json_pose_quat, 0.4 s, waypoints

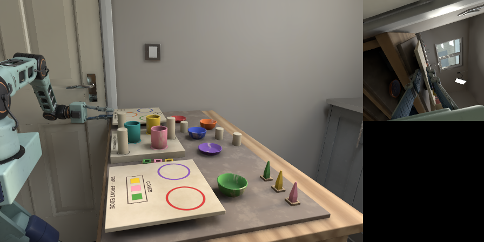R 312 552 41, 97 -24 -2, 1 -1 100, 19. Base. Camera 331 -643 366, 27 92 -30, 96 -28 2
{"arm": {"position": [0.312, 0.552, 0.041], "rotation": [0.551, 0.561, 0.440, 0.435], "gripper": 0.019}, "base": [0.000, 0.000, 0.000]}

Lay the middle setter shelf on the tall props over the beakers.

{"arm": {"position": [0.356, 0.540, 0.040], "rotation": [0.550, 0.561, 0.440, 0.434]}}
